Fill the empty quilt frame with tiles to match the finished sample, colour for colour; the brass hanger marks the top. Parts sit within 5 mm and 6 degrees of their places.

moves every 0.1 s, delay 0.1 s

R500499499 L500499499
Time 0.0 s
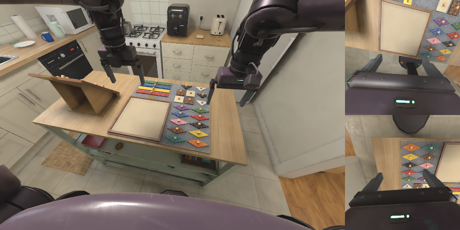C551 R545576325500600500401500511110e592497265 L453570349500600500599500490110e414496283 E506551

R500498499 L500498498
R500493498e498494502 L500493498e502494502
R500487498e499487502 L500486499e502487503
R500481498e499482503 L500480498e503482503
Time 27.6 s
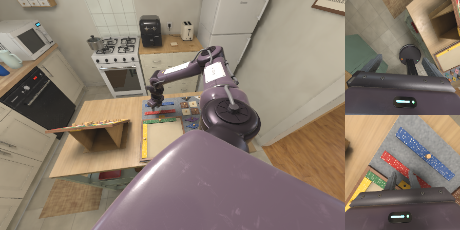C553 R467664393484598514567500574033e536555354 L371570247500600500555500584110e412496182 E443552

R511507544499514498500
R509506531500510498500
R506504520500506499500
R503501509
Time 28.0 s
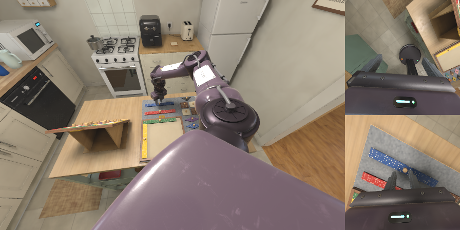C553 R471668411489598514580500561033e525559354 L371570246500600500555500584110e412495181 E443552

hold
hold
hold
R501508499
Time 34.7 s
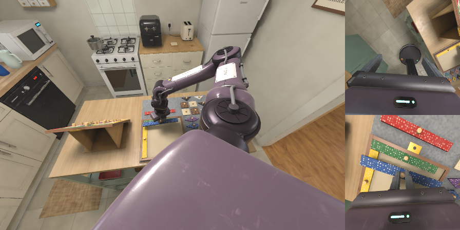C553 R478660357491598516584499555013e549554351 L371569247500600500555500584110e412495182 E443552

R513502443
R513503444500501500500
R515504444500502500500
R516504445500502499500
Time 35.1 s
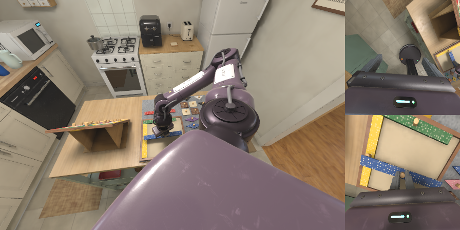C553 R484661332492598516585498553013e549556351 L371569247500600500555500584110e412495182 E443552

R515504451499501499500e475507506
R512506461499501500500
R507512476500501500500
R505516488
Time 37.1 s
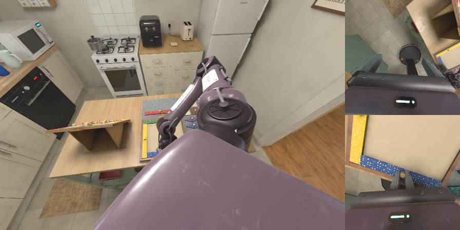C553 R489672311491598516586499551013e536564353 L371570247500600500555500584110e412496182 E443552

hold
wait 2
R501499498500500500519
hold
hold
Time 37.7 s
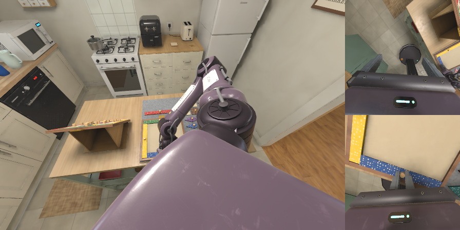C553 R490672311491598516586500551013e537564353 L371570247500600500555500584110e412496182 E443552

hold
hold
hold
R500500500
hold
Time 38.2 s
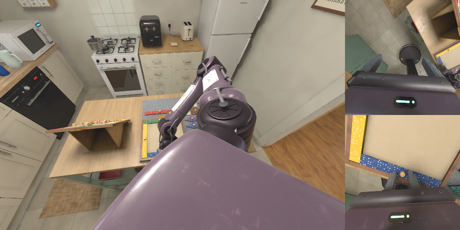C553 R490672311491598516586500551032e537564353 L371570247500600500555500584110e412496182 E443552

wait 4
R501500499
hold
hold
hold
R501489499500499501500
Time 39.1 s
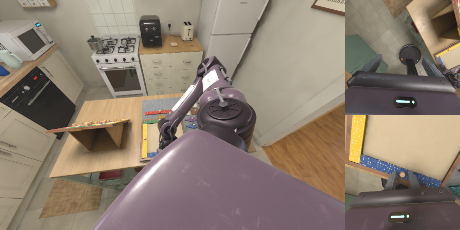C553 R490672311491598516586500551032e537564353 L371570247500600500555500584110e412496182 E443552

R500480502500498501500
R496482515500496500500
R491489531500495500500
R487492544500494500500
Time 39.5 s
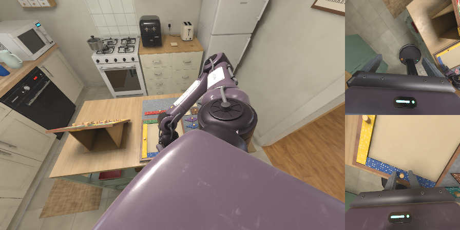C553 R488666316490598515584500555032e542561353 L371570247500600500555500584110e412496182 E443552

R486494550500494500500
R486495553500494500500
R487496553500493500500
R488497553500493500500
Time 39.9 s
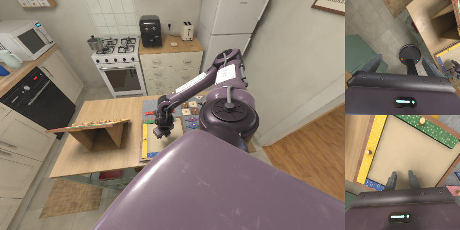C553 R482663338489598514578500562032e551556350 L371570247500600500555500584110e412496182 E443552

R489498553500494500500
R490500553501494500500
R491502553501494500500
R492504554500494500500e482500506
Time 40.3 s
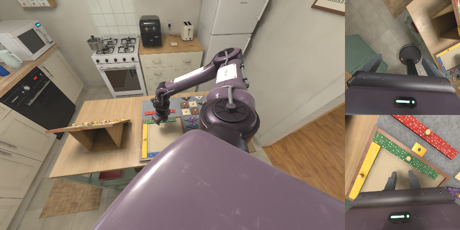C553 R477664362488598512572500570032e550555350 L371570247500600500555500584110e412496182 E443552

R493505552500494500500e477499507
R494505547501494500500
R496506539501495500500
R499506527501496500500
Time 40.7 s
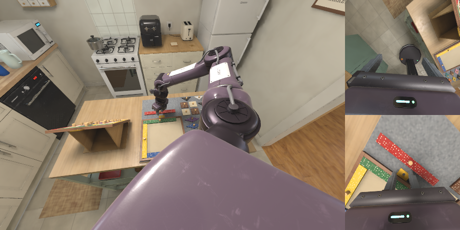C553 R474666385487599511565500576032e542555353 L371570247500600500555500584110e412496181 E443552

R499504517
R500501508501499500500
hold
R501499499500500500500
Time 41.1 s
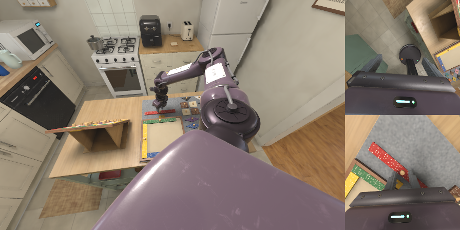C553 R474668392487598511562500578032e537556353 L371569246500600500555500584110e412495181 E443552

hold
hold
R500508498
R501515498500500500476
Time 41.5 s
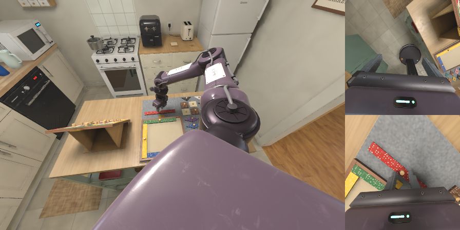C553 R474669392486598511562500578032e537556354 L371569247500600500555500584110e412496181 E443552

R501512498
R500506498
hold
hold
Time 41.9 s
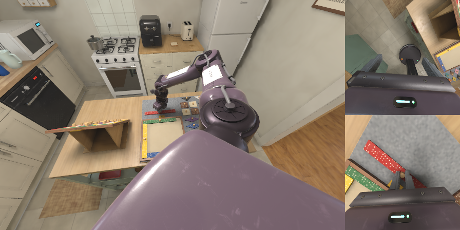C553 R474674392486599510562500578013e535559354 L371570247500600500555500584110e412496181 E443552

hold
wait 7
R500482499
R501468497500502500500
R508471489500510500500
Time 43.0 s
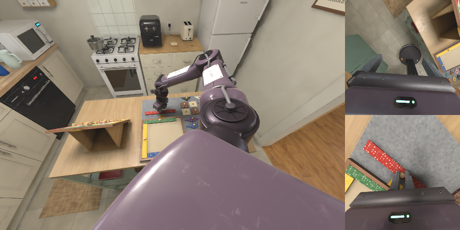C553 R474671392487599510562500578013e536558353 L371570247500600500555500584110e412495181 E443552

R516483481500519500500
R522490475501526501500
R525492470500529501500
R526494468500530501500
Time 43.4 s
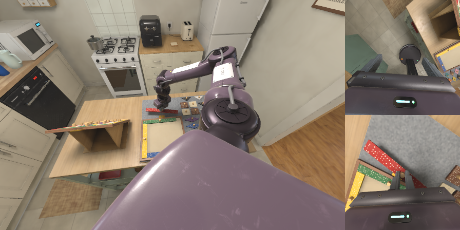C553 R480662385489598514581500559013e548555351 L371569246500600500555500584110e412495181 E443552

R526495469500531500500
R526497469500531500500
R526498468500531500500
R527500468500531500500
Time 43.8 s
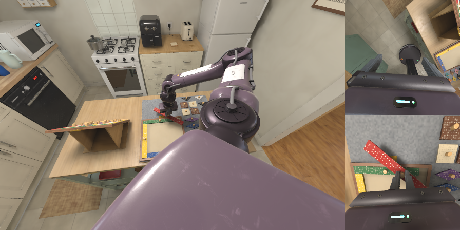C553 R491660372496598518599501516013e558554347 L371569247500600500555500584110e412496182 E443552

R527502468500531500500
R527503468500530500500
R527504468500530500500
R524505472500528500500
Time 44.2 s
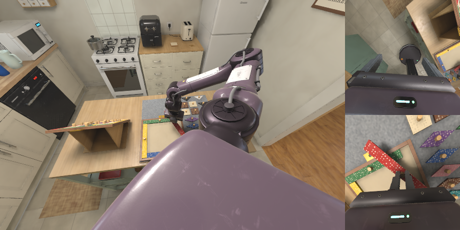C553 R503661358504598519595502470013e564553344 L371569247500600500555500584110e412496182 E443552

R519507477501523500500
R512512484500515500500
R505516492500507500500
R502511497
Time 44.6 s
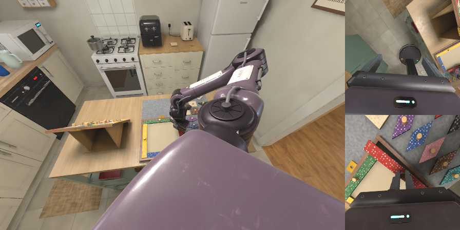C553 R511665348510598517579502439013e565553344 L371569247500600500555500584110e412496182 E443552

hold
hold
hold
R500500499
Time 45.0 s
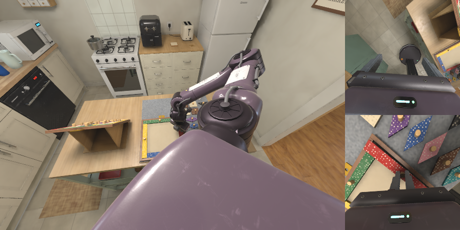C553 R512668348511598517578502438013e564554344 L371570247500600500555500584110e412496182 E443552

R500502499
R500504499500501500500
R500504499
R501502498
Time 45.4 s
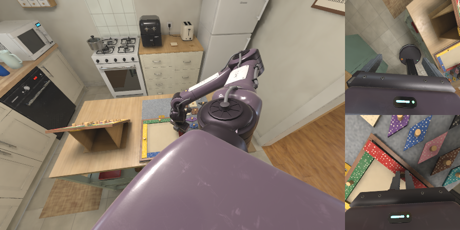C553 R512669348511598517578502438013e563554345 L371569247500600500555500584110e412496182 E443552

R502501496
R502501496499500500500
R501502498
R502503499498499500500
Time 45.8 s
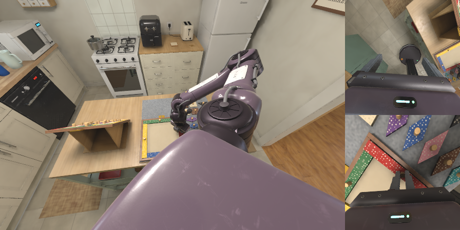C553 R512671347511598516578502437013e562554345 L371570247500600500555500584110e412496182 E443552

R502502500498499500500
R502501500499500500500
hold
R500499499
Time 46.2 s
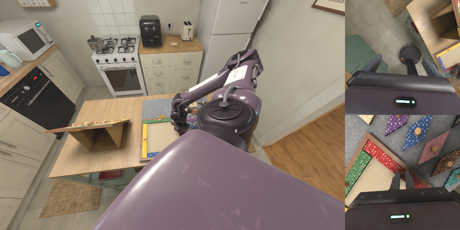C553 R513672348511598514578500438013e562554345 L371569247500600500555500584110e412496182 E443552

hold
R500499499500500500519
hold
hold
hold
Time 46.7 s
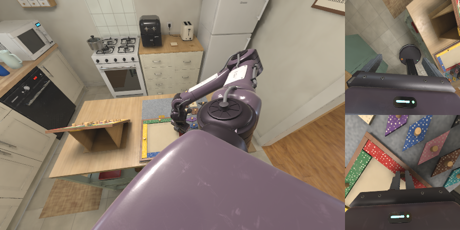C553 R512672348511598514578500438016e562554345 L371569247500600500555500584110e412496182 E443552

hold
hold
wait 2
R501489499500496500500
R501479501500492500500
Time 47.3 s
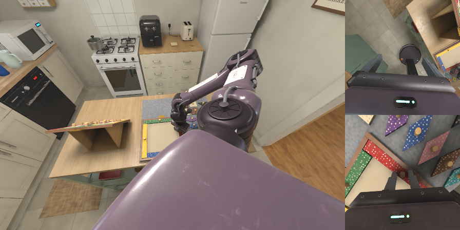C553 R513671348511598514579500438032e562554345 L371570247500600500555500584110e412496182 E443552

R505479515500486500500
R510485531500482500500
R513491543500479500500
R514495550501478500500
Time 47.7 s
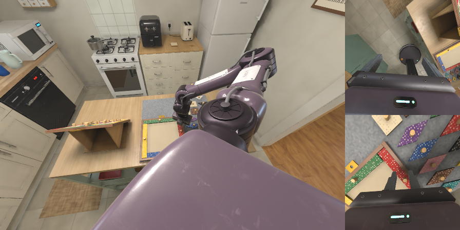C553 R515664358507599515591500458032e570551340 L371569247500600500555500584110e412496182 E443552

R515499553501477500500
R515503552500477500500
R513506545500478500500 L500500498
R511508537501480500500
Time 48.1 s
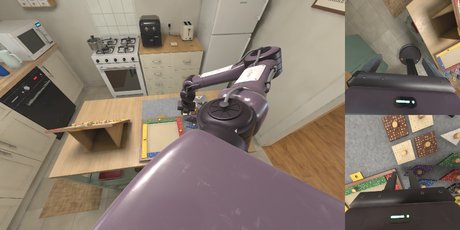C553 R522665381502599517600500491032e572549338 L371569247500600500555500584110e411496182 E443552

R508508527501485500500
R506505517501491500500
R503502507
R501500501500499500500
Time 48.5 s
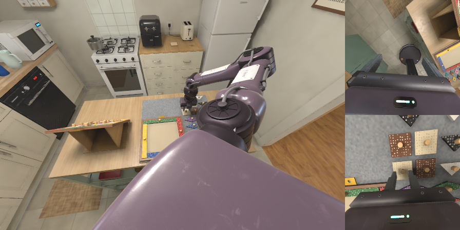C553 R525668392498598517599500511032e569551340 L371570247500600500555500584110e412496182 E443552

hold
hold
R501508498
R501515499501500500476
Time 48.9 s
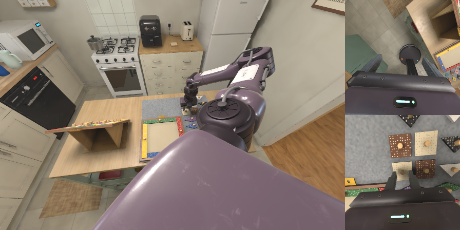C553 R525668392498599517599500511032e568551341 L371570247500600500555500584110e412496182 E443552

R500513499
R500506499
R500501498
hold
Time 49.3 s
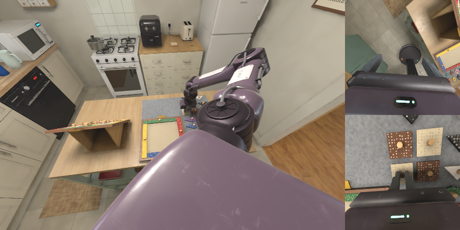C553 R525674392498598518599500511013e566552342 L371570247500600500555500584110e412496182 E443552

hold
hold
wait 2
R500483499
R499468497
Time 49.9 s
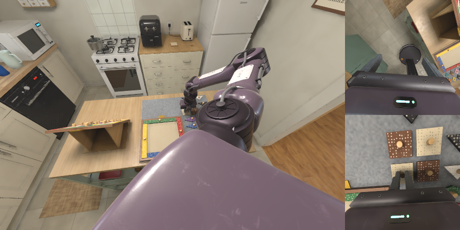C553 R525674392498598518599500511013e566552343 L371570247500600500555500584110e412496182 E443552

R490471486e512496492
R481482474e506500497
R472489466e501502500
R467494461
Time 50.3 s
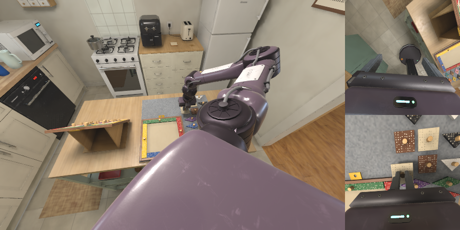C553 R520662387498598518599500511013e571549339 L371569247500600500555500584110e411495182 E443552

R465498459
R467502460
R471505464
R477508470
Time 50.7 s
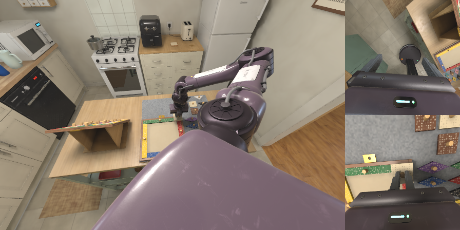C553 R506662370498598518599500511013e567551342 L371569247500600500555500584110e412496182 E443552

R486513480
R494516490
R499510496
hold
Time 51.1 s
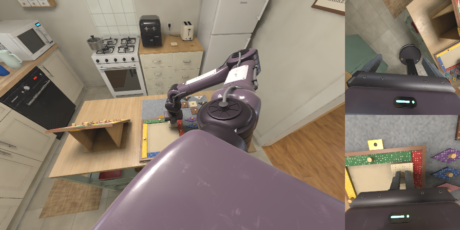C553 R499667361498598518599500511013e561554346 L371569247500600500555500584110e412495182 E443552

hold
R500499498
hold
R500501499
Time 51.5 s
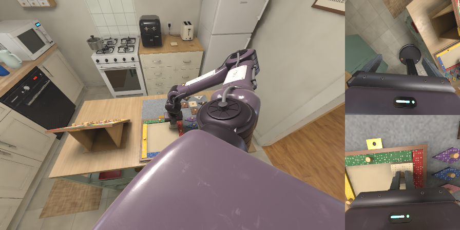C553 R499668361498598518599500511013e560554346 L371569247500600500555500584110e412495182 E443552

R500503499
R500505499
R501506499
R503504500
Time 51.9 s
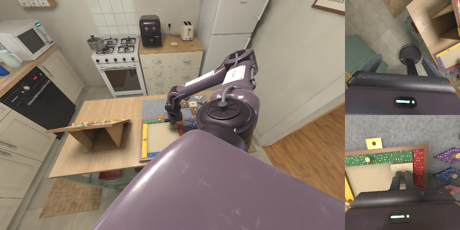C553 R498670361498598518599500511013e560555346 L371569247500600500555500584110e412495182 E443552

R503502502
R502501502
R501500500500500500519
hold
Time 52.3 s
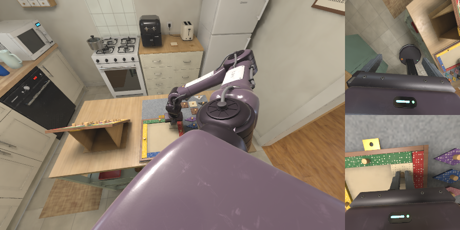C553 R499672362498598517599500511013e559555346 L371569247500600500555500584110e412495182 E443552

hold
hold
hold
hold
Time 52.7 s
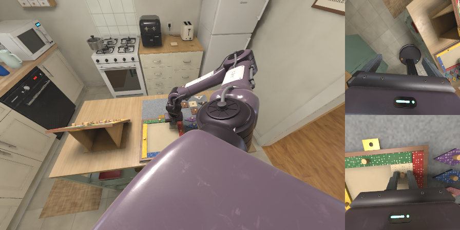C553 R499672362498598517599500511031e559555346 L371569247500600500555500584110e412495182 E443552

R500499498
hold
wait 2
R500489499500499500500
R502479501500498500500
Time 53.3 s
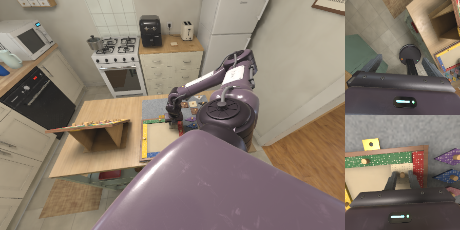C553 R499671362498598517599499512032e559555346 L371569247500600500555500584110e412495182 E443552

R513480513500496500500
R524486527500495500500
R533491539500494501500
R538493546500494500500
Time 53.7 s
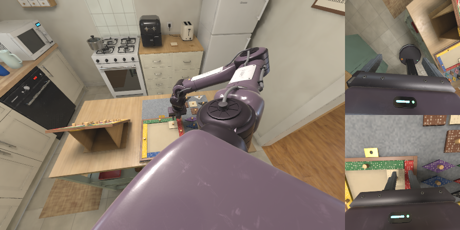C553 R506664371497598517598500518032e566552343 L371569247500600500555500584110e412495182 E443552

R540496548500494500500e510498493 Le499500503
R539499547500494500500e505501497
R538502547501494500500
R539505546501494500500
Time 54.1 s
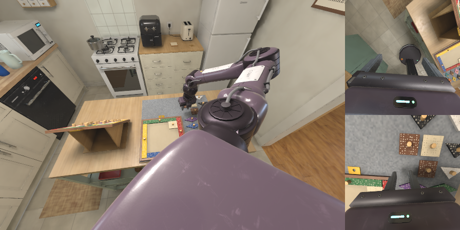C553 R523663392495599516596500527032e571550339 L371569247500600500555500584110e411496182 E443552

R534506541500494500500
R529508534500495500500
R521507524501496500500
R514505515
